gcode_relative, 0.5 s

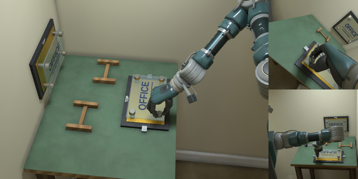R 320 -379 909, 0 1 -100, 99 -12 0, 16, tips 15 30 124, 25 61 126, 6 63 125, -10 43 56, -22 42 51. Base. Camera 597 399 1919, -15 -67 -73, -98 21 1

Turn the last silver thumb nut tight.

G91 G1 X2.7 Y-1.6 Z0.7 A-0.6 B-0.2 C-59.4 S1.2
